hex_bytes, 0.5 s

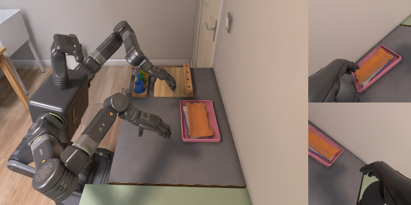R -25 693 581, 14 99 0, 99 -14 -6, 96, tips 15 -12 123, 21 105 124, 4 106 126, -13 107 122, -28 104 102. L 17 692 870, 14 99 -2, -98 14 14, 96, tips 15 12 123, 21 -106 124, 4 -106 125, -13 -107 122, -28 -104 102. Base. Camera 891, -2 67 74, 100 4 0

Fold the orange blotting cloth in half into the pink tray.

done
